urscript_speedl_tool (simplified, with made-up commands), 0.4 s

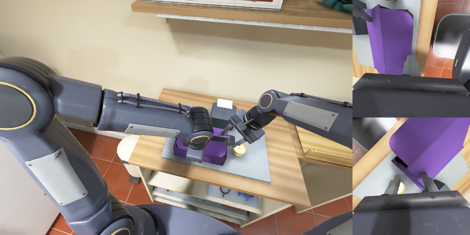R 210 523 349, -33 94 10, -58 -29 76, 54. L 78 509 284, 13 96 23, -25 25 -93, 0. Base. Camera 662, 0 75 66, 100 0 0

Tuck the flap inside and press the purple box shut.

right: speedl(in_tool([0.000, 0.000, 0.000, 0.00, 0.00, -0.01]), a=5)
right: rq_move(132)
left: speedl(in_tool([0.007, -0.043, 0.064, 0.00, -0.04, -0.03]), a=5)
left: rq_move(255)
set_base([0.000, 0.000, 0.000])
